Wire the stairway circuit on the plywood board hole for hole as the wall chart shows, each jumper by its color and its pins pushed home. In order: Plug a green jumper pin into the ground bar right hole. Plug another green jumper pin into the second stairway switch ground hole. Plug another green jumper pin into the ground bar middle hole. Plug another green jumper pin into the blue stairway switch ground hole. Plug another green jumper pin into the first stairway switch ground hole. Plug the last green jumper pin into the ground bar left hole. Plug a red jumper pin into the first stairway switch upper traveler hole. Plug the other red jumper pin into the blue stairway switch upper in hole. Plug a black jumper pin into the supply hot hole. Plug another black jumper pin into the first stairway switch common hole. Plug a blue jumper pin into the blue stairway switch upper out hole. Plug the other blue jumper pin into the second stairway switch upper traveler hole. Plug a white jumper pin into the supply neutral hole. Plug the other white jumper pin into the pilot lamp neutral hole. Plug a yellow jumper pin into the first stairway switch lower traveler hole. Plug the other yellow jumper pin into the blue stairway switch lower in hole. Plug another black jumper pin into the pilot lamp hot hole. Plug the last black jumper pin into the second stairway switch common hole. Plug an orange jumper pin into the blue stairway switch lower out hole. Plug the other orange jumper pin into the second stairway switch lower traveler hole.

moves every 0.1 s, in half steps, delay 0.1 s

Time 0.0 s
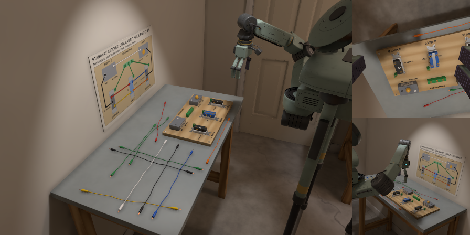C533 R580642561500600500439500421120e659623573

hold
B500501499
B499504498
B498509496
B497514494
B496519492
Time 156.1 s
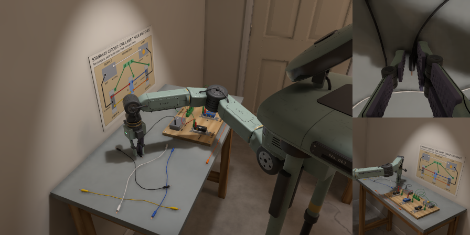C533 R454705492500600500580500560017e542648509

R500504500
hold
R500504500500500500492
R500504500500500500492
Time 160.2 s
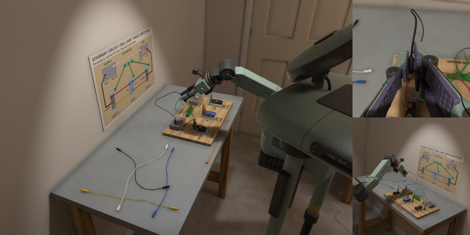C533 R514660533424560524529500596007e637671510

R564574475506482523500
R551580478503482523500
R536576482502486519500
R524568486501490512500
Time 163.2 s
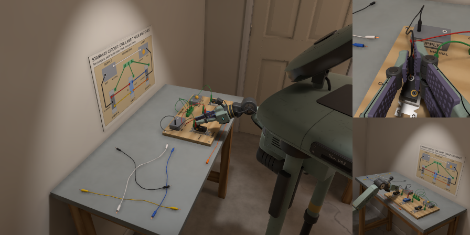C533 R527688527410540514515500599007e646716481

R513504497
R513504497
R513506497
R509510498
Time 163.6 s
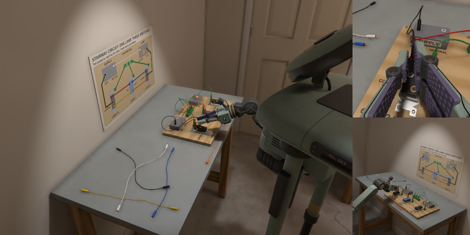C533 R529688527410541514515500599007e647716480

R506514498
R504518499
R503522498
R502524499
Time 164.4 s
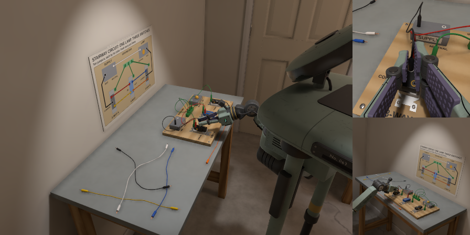C533 R530690527409539514515499599007e647718477

hold
R500510500
R500502500497500492510
R500500500498500494506
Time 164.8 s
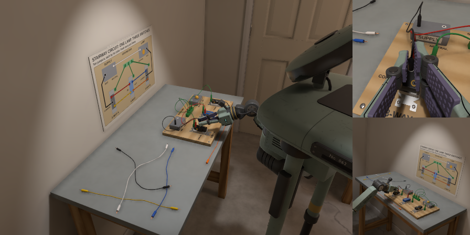C533 R530690527410541514515500599008e647718478

hold
hold
hold
R504498499
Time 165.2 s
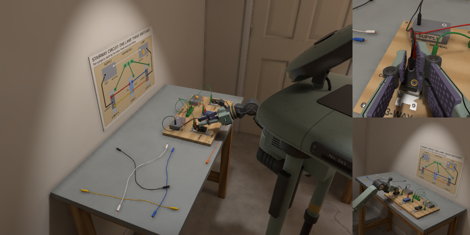C533 R530690527410542514516500599013e648717479

R512496499
R525490496
R532486495500500500503
R528482496499500496500
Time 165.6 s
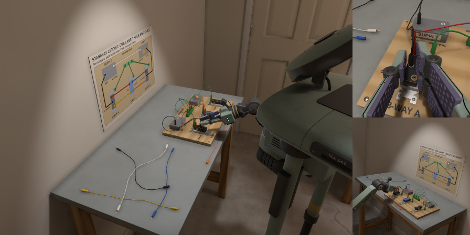C533 R535688526410542514516500599015e650716477

R519480498498500491500
R514470499497498480500
R514456499495498471500
R506442495495496461500
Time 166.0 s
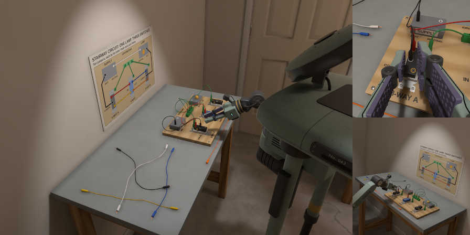C533 R538681525417554512515500599016e654702484

R499436493494492454500
R483442485497484457500
R467448478499474460500
R451462470501464466500
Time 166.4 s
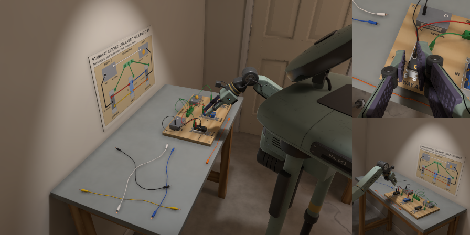C533 R535669522437578503503499600016e648670502

R439476464503456472500
R432488459503450475500
R429496459504450476500
R428500457508450478500
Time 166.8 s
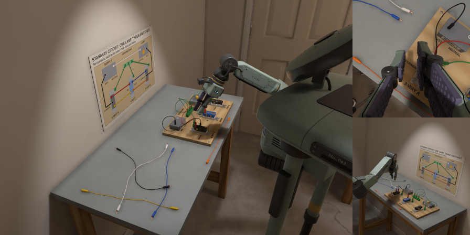C533 R522665514456589486469500595016e627655515

R428504457511450479500
R433512461514450479500
R437522465515450480500
R447538471518450481500
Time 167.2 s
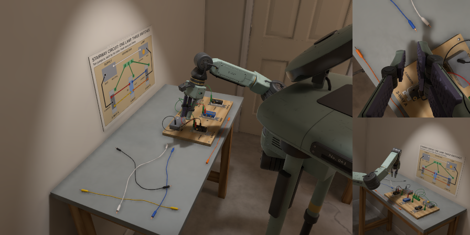C533 R508668506477596482437499578016e604647521

R455552475519450482500e424468501
R460564478520450484500e435472498
R465566482520452487500
R470564485518456491500
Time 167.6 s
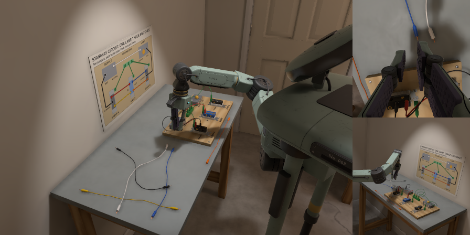C533 R499680501494599491413500549016e588643521

R474556487517464492500
R481540489513474494500
R488526491509482498500
hold
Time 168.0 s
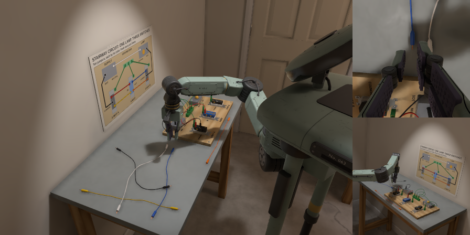C533 R494689499500600499405500530016e581645521

R498504501
R498500501500500500500
R500500500
hold
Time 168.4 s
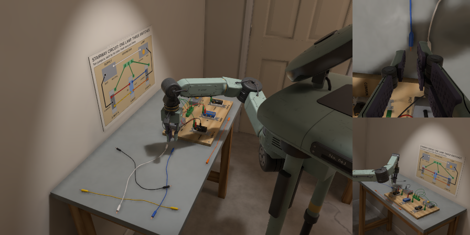C533 R494690499500600500404500529016e580645521

R499508496
R495518491500502500500
R495534484500504500500
R494546479500506500500
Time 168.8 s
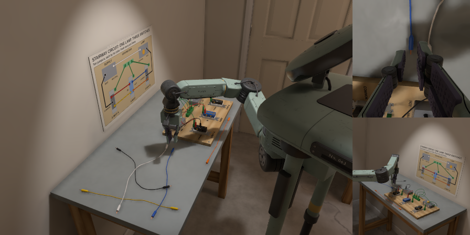C533 R494694497500600500405500530016e580646521

R494548479
R494544487500504500500
R497534492
R499526496
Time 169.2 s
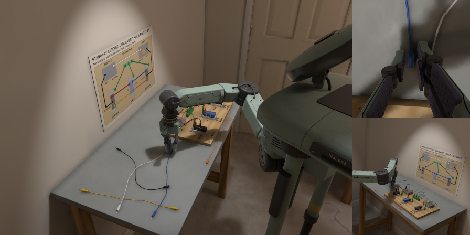C533 R492703494500600500406500533016e578650522

R499516498
R500510500
R500504500
hold
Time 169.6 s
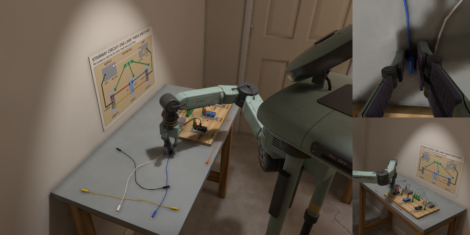C533 R492705494500600500406500533016e578651522

R500504500500500500492
R500504500500500500492
R500504500500500500492
R500504500500500500486
hold
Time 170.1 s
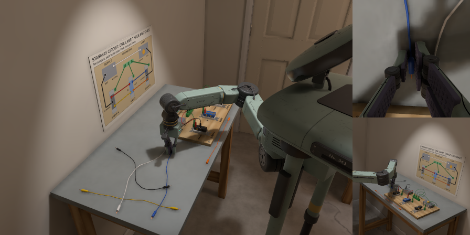C533 R492705494500600500406500533008e578651522

hold
hold
hold
hold
hold
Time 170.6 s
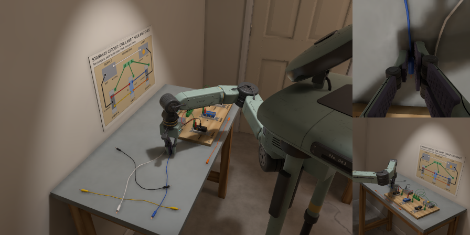C533 R492705494500600500406500533008e578651522

hold
hold
R500502500
R500492500
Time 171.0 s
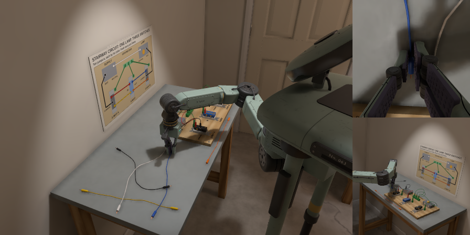C533 R492705494500600500406500533007e578651522

R500480500
R500464500
R500456500
R500460500
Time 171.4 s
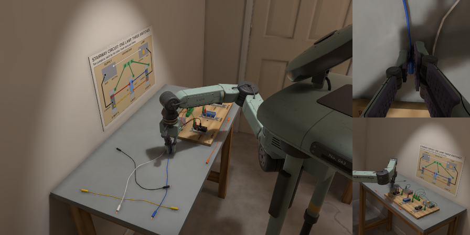C533 R492700494500600500406500533007e578648522

R500472500
R500486500
hold
hold
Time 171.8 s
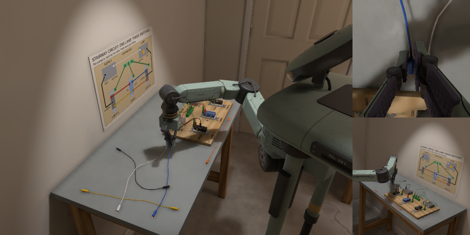C533 R492695494500600500406500533007e578646521

hold
R499488498498502501500
R498472494496506501500
R497450487492510503500
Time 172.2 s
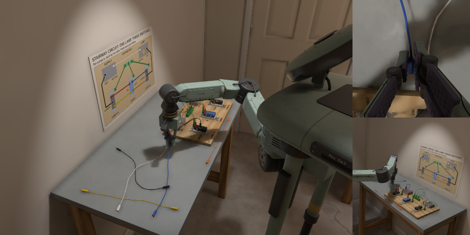C533 R492692493499600499406500535007e578645521

R497434480488514504500
R496416472484520505500
R494410467479522509500
R493404462473522511500
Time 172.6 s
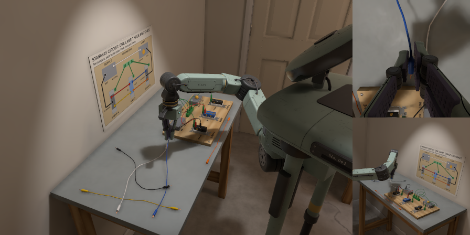C533 R491676488494599488412500547007e579640520

R493408462471522512500
R492410461469520512500
R492412461469520512500
R492414461469520512500
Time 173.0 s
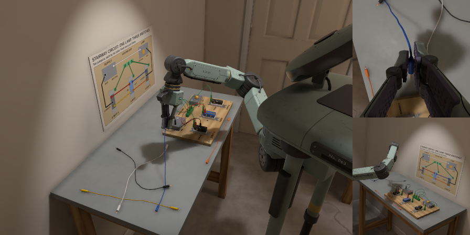C533 R490657480482594469420504559007e580637519

R492414463469522512500
R492412463469522512500
R493414462469520512500
R492410461470522511500
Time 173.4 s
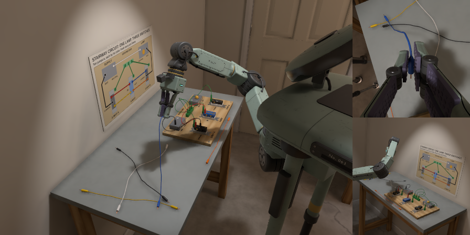C533 R488638472469583454429512569007e582635518

R493412462472522509500
R498412468475522510500
R507420479478524507500
R521438504482526506500
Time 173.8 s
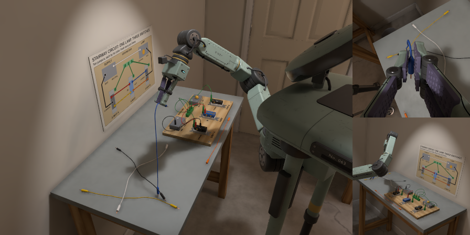C533 R488620465455572446440521578007e585631517

R534462527484524505500
R551492552485526504500
R559520568488526504500
R562540573491526505500
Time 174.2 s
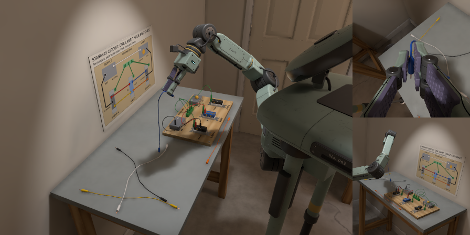C533 R497617474442564449455527585007e601636518

R561554571494526502500
R561562571497526500500
R561564571500526500500
R561564571503526500500
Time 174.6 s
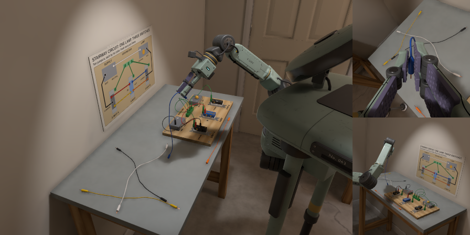C533 R510629489432561459472529591007e621649516

R558564571507526499500
R560564573509528498500
R560562573508528501500
R561562571510526503500
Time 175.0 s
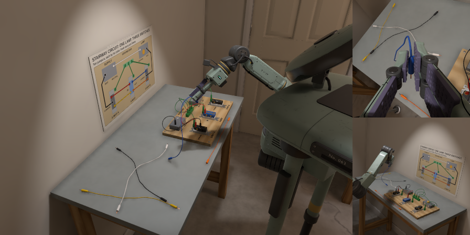C533 R523642504425562476490524596007e638661509

R560564573511526501500
R556560571511526501500
R552560576511528504500
R541554585512528506500e539542456
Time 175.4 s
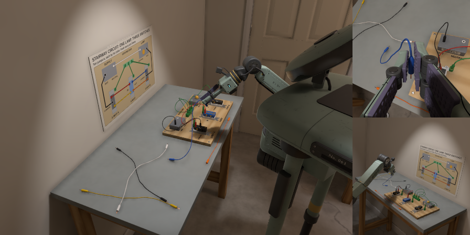C533 R535656520421561496508517598007e651674499

R528546590512526506500
R514540599511526507500
R505534603509528508500
R500534610512528509500
